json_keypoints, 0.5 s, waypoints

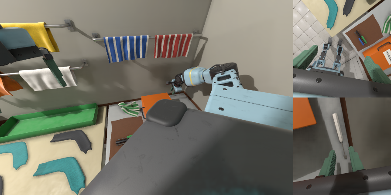R 335 -802 873, 30 -27 -92, 71 -58 40, 31. L 427 -61 1279, 0 0 -100, 0 -100 0, 110. Base. Head -54 40. Camera 104 -69 1418, 45 -62 -64, -81 -58 0
{"right": {"points": [298.7, -769.6, 983.0, 316.8, -787.0, 862.9, 352.7, -816.5, 883.4]}, "left": {"points": [426.7, -60.5, 1399.1, 427.0, -125.6, 1279.2, 426.8, 4.4, 1279.0]}, "base": [0.0, 0.0, 0.000], "head": [-0.948, 0.700]}

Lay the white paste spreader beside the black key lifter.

{"right": {"points": [327.2, -773.2, 923.5, 344.1, -788.5, 803.3, 378.1, -816.9, 821.2]}, "left": {"points": [427.2, -60.6, 1398.9, 427.4, -125.8, 1279.0, 427.2, 4.2, 1278.8]}, "base": [-0.2, 0.1, 0.000]}
